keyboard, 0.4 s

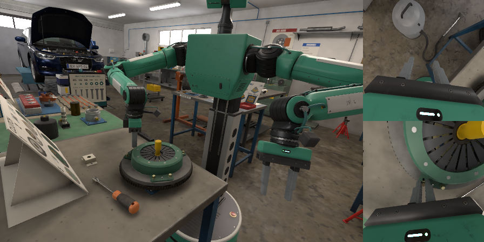R -169 358 691, 0 100 0, 27 0 -96, 9. L 264 293 366, -8 94 -33, -97 1 26, 46. Base. Camera 445, 3 33 94, 100 -9 0

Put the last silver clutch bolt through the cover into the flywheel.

R> f8 w1 x9
